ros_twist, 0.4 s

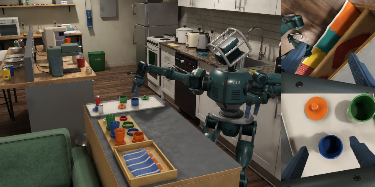R 183 -646 98, 25 -24 -94, -70 -72 0, 79. L 388 204 163, 6 -10 -99, 93 -34 9, 80. Base. Camera 1986 420 811, -82 -46 -32, -48 88 -2

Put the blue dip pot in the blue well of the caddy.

right_twist: {linear: {x: -0.002, y: -0.002, z: -0.012}, angular: {x: 0.00, y: 0.00, z: 0.00}}
right_gripper: {position: 0.079}
left_twist: {linear: {x: 0.000, y: 0.000, z: 0.000}, angular: {x: 0.00, y: 0.00, z: 0.00}}
left_gripper: {position: 0.080}
cmd_vel: {linear: {x: 0.000, y: 0.000}, angular: {z: 0.000}}
